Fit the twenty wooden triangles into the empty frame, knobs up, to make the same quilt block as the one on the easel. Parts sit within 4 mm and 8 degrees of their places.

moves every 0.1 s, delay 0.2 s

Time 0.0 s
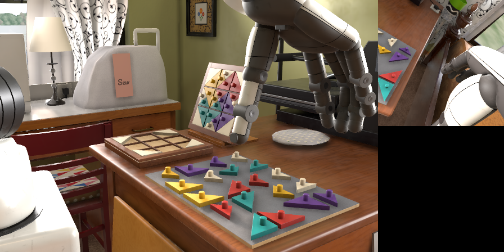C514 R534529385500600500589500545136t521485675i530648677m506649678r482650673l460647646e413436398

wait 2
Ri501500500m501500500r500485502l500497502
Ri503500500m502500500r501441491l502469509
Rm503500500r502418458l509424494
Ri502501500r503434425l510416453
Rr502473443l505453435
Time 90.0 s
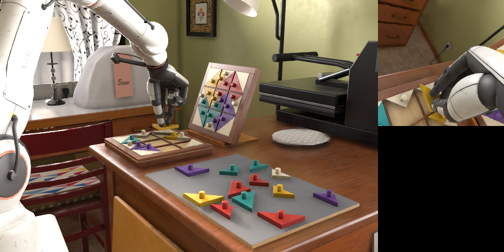C514 R478570562500600503531498595001t521555677i534577679m509578678r486561579l469559572e435473437

R501504498500497503500
R501504498500497502500
R500505499499498502500t500508498i499496498
R499505499t500507498
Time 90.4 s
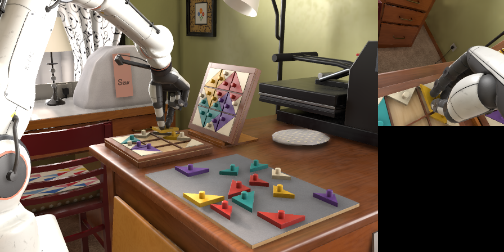C514 R478572562497600501526499596001t521555677i534577679m509578678r486561579l469559573e436474438

R500504499
R500503500500500501500
R499501501i499497499
R498500501500500501500r499500500
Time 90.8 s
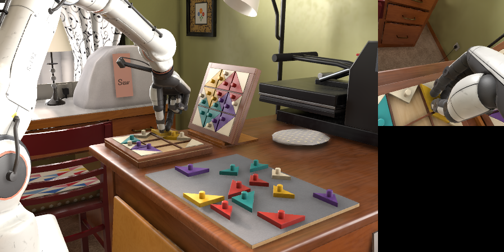C514 R478575562495600500526501597001t521555677i534576678m509578678r486561579l469559573e437475439

R498500500500500501500
R500501499
R503500499
R505500499i499496499m500496498r500501500
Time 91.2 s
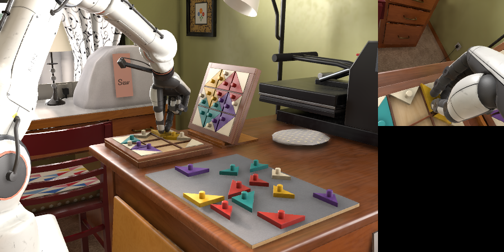C514 R478575563494600500526502597001t521555677i534577678m509578678r485561580l469559573e438476440

R504501499500500499500t500509497
R501502499502500496500t500510497i499495498
R498502499503500495500r500500499l500500499
R497502498503500495500
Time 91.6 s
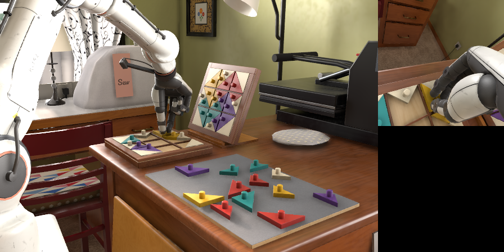C514 R479576563496600500526501597001t521554677i534576678m509578677r485561580l469559573e438476440

R497502498i499497499
R498501499
hold
hold
